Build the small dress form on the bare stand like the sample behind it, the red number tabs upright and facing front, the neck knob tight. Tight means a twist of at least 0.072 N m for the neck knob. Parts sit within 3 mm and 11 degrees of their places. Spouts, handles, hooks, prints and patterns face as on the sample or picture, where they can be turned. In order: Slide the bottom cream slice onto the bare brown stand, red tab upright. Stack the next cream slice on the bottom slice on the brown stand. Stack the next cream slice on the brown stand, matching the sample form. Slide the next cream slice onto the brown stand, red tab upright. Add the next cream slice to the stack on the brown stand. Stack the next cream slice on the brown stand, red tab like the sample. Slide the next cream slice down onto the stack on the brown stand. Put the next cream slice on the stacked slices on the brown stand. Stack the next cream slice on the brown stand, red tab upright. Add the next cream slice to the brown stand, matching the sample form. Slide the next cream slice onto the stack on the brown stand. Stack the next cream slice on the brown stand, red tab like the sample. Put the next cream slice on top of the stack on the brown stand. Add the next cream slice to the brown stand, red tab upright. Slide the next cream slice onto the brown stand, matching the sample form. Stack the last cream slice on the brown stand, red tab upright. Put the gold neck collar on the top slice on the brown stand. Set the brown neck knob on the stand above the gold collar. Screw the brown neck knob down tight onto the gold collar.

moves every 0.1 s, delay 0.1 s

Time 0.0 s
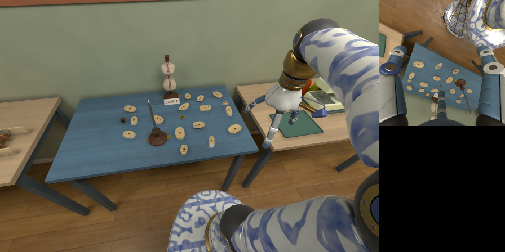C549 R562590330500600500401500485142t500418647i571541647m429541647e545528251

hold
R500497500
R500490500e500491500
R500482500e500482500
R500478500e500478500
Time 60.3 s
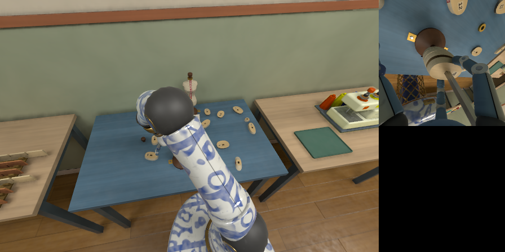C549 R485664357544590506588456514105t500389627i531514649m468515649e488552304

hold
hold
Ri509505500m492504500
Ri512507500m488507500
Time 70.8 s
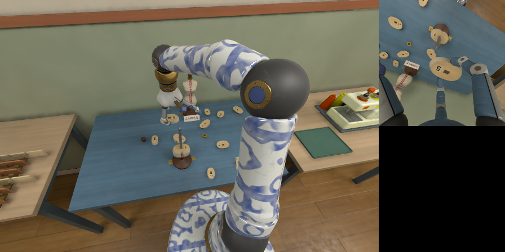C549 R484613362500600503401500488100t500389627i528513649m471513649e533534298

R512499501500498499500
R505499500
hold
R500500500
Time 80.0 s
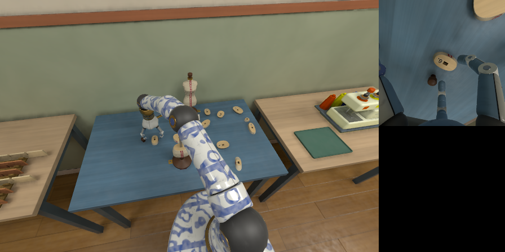C549 R446683394500600500513500401117t500389627i538521647m462522647e494591336

hold
hold
Ri498499499m502499500
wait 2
Ri499500500
hold
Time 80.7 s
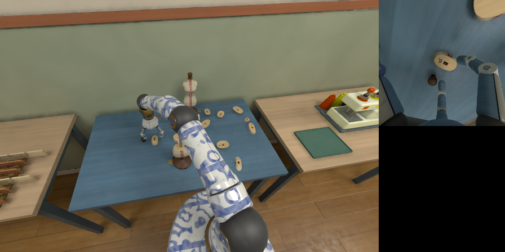C549 R446683394500600500513500401114t500389627i536521646m464521647e494591336

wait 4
R501511500
R501520501500499500500
R500520501
R500514500
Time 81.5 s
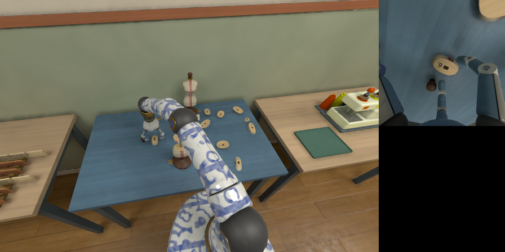C549 R446690394500600499514499401114t500389627i536521646m464521647e494596336

R500507500
hold
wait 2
Ri492495501m509495501
hold
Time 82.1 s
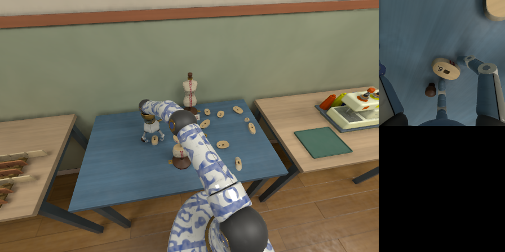C549 R446691394500600500514500401114t500389627i536521646m464521647e493597337

Ri491495501m509495501
Ri490495500m510494499
Ri490494499m511494498
Ri489494499m511494498
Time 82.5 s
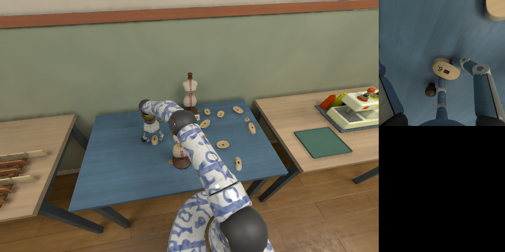C549 R446691394500600500514500401099t500389627i527515648m474514648e493597337

Ri488495497m512495497
Ri488497497m512497497
R500501500i488498497
Rm512499497
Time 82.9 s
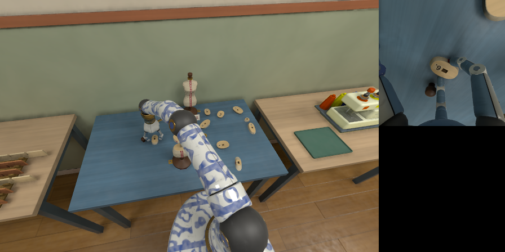C549 R446691394500600500514500401096t500389627i526512648m475511648e493597337

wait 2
R502489499500502500500
R504477497500506500500
R509469493500512500500
R513466490500516500500
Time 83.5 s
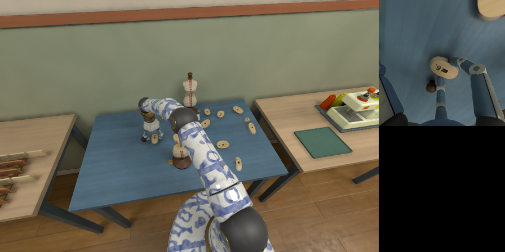C549 R447685393500600500507500400096t500389627i526512649m475511648e496588335

R515466488500518500500
R515467487499519500500e509462486
R516468487499519500500
R516467486499519500500
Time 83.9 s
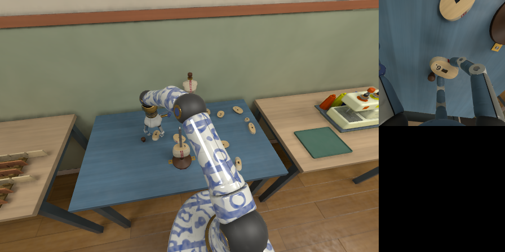C549 R453671388499600500480500402096t500389627i526512649m475511648e501570330

R517467486499519500500
R516468487500518500500
R516467488500518500500
R516466487499519500500
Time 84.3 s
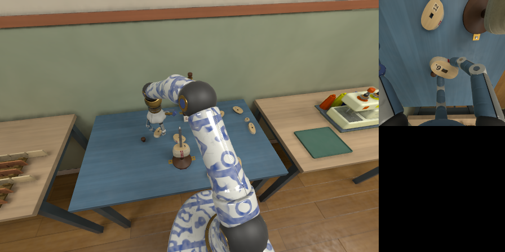C549 R461656382499600501453500412096t500389627i526512649m475511648e506556322

R515467487499519499500
R515468488499519499500
R515467488499518500500
R515467488500518500500
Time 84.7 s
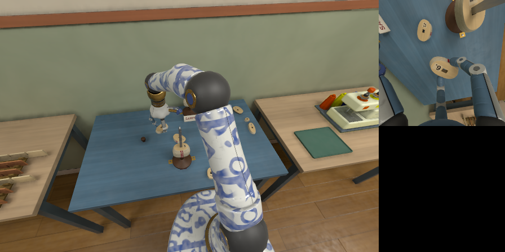C549 R467642377499600501429500429096t500389627i526512649m475511648e511546313

R516467488500519500500
R516468487499519500500
R516469487499518500500
R517468487500518500500
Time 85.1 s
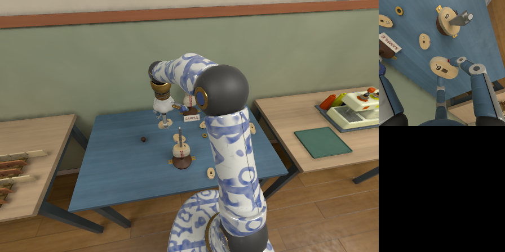C549 R474628371498600502412499452096t500389627i526512649m475511648e515538302

R518470486500518499500
R519472485499518499500
R518480485499512500500
R516487487500506500500
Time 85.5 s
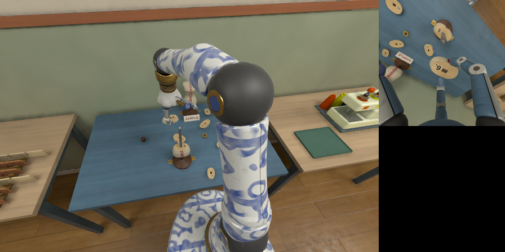C549 R482615365499600502403500477096t500389627i526512649m475511648e520532292

R511494492
R504498497
hold
hold
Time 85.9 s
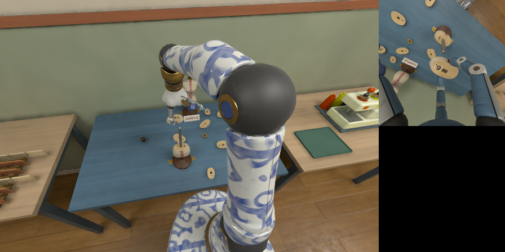C549 R486613362499600502402500480096t500389627i526512649m475511648e521531289

hold
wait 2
R505501495
R510502490500501501500
R511504489
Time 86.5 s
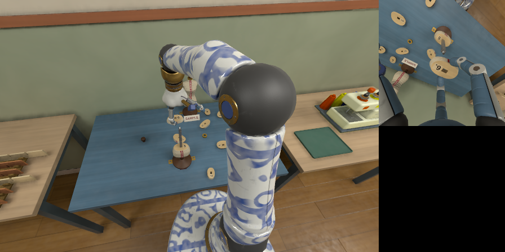C549 R487613360499600502402500480096t500389627i526512649m475511648e522530287

R509506492
R506507495
R503508498
R501509499
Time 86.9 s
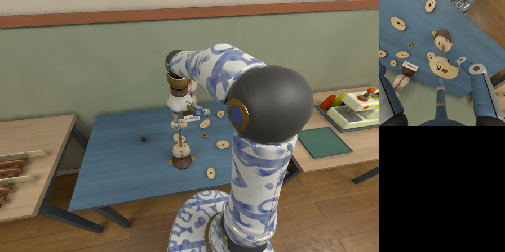C549 R491616357498600502402499481096t500389627i526512649m475511648e523530285

R500508500
R500507500
R500506500500500501500
R500503500
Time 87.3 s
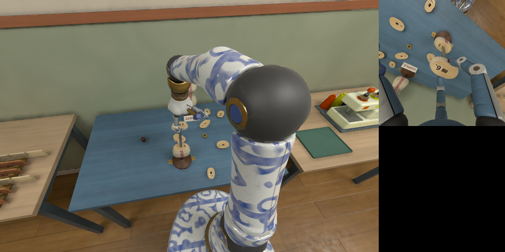C549 R491620357498600502402499481096t500389627i526512649m475511648e523530286

hold
hold
R500506500
R500512500
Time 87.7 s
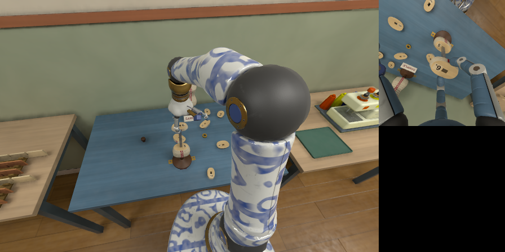C549 R491620357498600502402498481096t500389627i526512649m475511648e523530286

R500513500499500503500
R501512500498500507500
R502514500498500512500
R503517500497500516500
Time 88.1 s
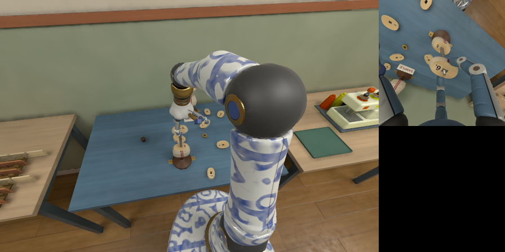C549 R491626357490600500402491481096t500389627i526511649m475511648e524531288

R503518501497500517500
R503518501497500517500
R502518500497500517500
R502520500497500516500
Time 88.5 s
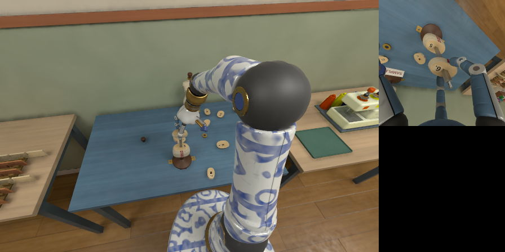C549 R491634357466594496408466482095t500389627i526511649m475510648e528532294

R502529501498500512500
R501538501499500507500
R500541500
R500540499500500501500
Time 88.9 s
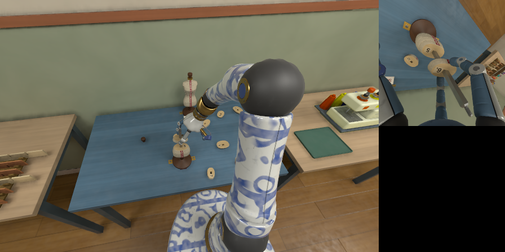C549 R491647358452587493414451483096t500389627i526511649m475511648e532538305

R500530500
R500519500e498508512
R500509500
hold
